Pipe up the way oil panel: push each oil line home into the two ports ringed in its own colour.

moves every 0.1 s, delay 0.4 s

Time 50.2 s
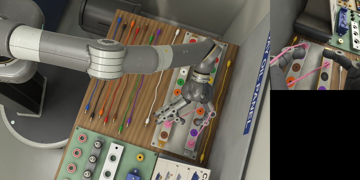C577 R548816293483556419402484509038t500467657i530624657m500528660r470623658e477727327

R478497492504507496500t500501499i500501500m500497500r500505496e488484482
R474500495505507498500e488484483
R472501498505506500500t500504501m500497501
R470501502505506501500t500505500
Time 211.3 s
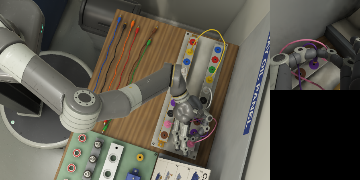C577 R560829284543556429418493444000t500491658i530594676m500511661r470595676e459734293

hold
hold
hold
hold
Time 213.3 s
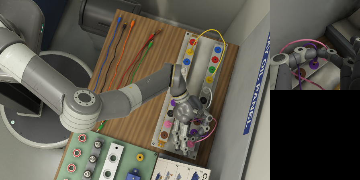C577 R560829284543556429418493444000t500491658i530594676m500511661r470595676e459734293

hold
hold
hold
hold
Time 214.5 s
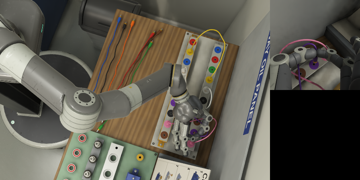C577 R560829284543556429418493444000t500491658i530594676m500511661r470595676e459734293

R500506500
R498504502t500507495m500486492r500499501
R496503504t500508494m500484491
R495503505
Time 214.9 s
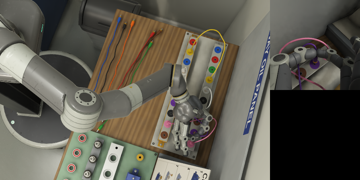C577 R560832284543556429418493444000t500491658i530594676m500511661r470595676e460736293

R495503505
R495504505t500509494
R494505505
R494505505
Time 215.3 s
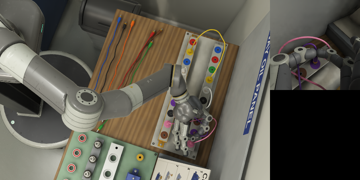C577 R560832284544555429418493444000t500491658i530594676m500511661r470595676e460735293

R494506505
hold
hold
hold
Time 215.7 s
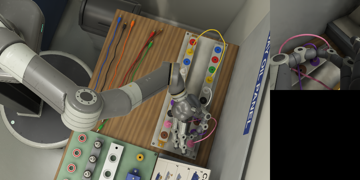C577 R558831286544555429418493444000t500491658i530594676m500511661r470594677e460734293

hold
hold
hold
R499508501
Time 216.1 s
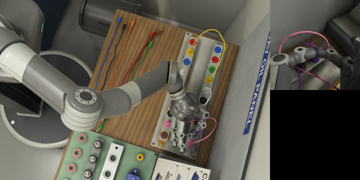C577 R557831287544555429418493444000t500491658i530594676m500511661r470594677e460734293

R499512501
R499514501e501512499
R498514500m500484491e501511499
R498515500
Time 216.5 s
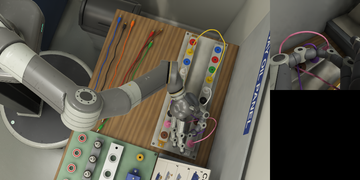C577 R557832287544555429418493444000t500491658i530594676m500511661r470594677e460735294

hold
hold
hold
hold
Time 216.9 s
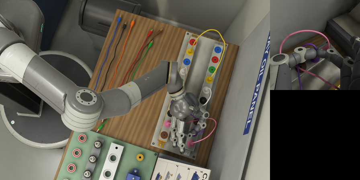C577 R558833287544555429418493444000t500491657i530594676m500511660r470594677e460736293

hold
R498517500
R498520500
hold
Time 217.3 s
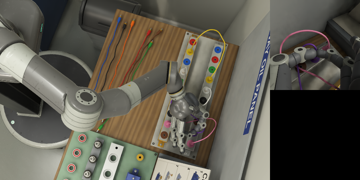C577 R558833287544555429418493444000t500491657i530594676m500511660r470594677e460736293

Rt500508496
hold
hold
hold
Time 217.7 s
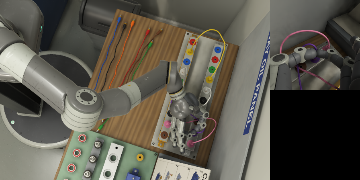C577 R558833287544554429418493444000t500492657i530594676m500511659r470594677e461737294

hold
hold
R498523500
R498525500
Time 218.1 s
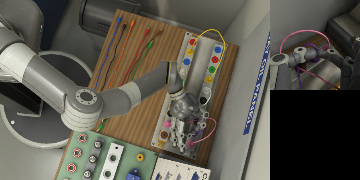C577 R558833287544554429418493444000t500492656i530594676m500511659r470594677e461737293

hold
R497525501
hold
hold
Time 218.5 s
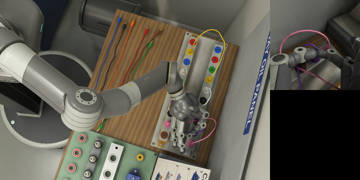C577 R558833287545554429418494444000t500492656i530594676m500511659r470594677e461737294

hold
hold
hold
hold
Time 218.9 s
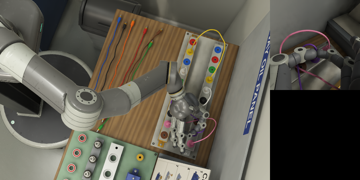C577 R558833287545554429418493444000t500492656i530594676m500511659r470594677e461737294

hold
hold
hold
hold
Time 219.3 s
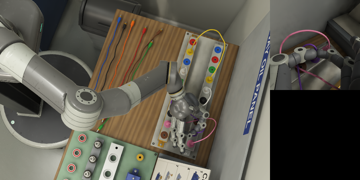C577 R558833287545554429418493444000t500492656i530594676m500511659r470594677e461737294

hold
hold
hold
hold
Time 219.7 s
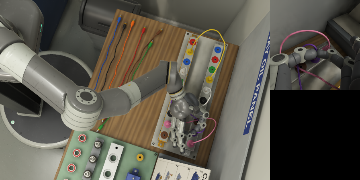C577 R558833287545554429418493444000t500492656i530594676m500511659r470594677e461737294

hold
hold
hold
hold
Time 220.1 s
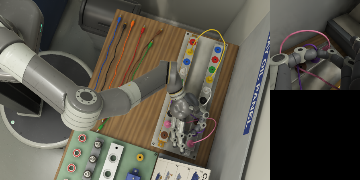C577 R558833287545554429418493444000t500492656i530594676m500511659r470594677e461737294

hold
hold
hold
R498519501
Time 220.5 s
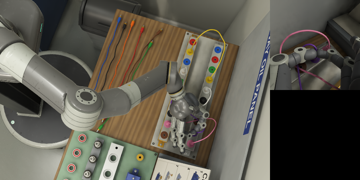C577 R558833287545554429418493444000t500492656i530594676m500511659r470594677e461737294

R498514501
R499510500
R499506500
hold
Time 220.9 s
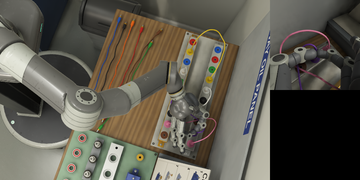C577 R558833287544554429418493444000t500492656i530594676m500511659r470594677e461736294

R500506500
hold
hold
hold
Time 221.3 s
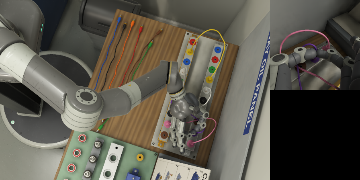C577 R557833287544556429418493444000t500491657i530594676m500511660r470594677e460735294

hold
hold
hold
hold
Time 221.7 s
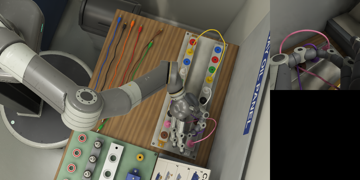C577 R557833287544556429418493444000t500491657i530594676m500511660r470594677e460735294

hold
hold
hold
hold
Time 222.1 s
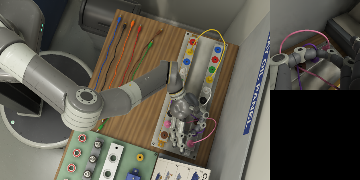C577 R557833287544555429418493444000t500491657i530594676m500511660r470594677e460735294

hold
hold
hold
hold
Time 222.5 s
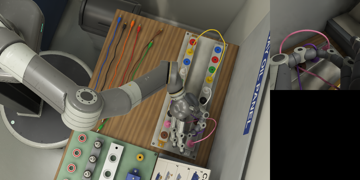C577 R557833287544555429418493444000t500491657i530594676m500511660r470594677e460735294

hold
hold
hold
hold
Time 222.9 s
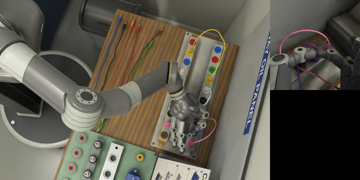C577 R557833287544555429418493444000t500491657i530594676m500511660r470594677e461735294

hold
hold
hold
hold
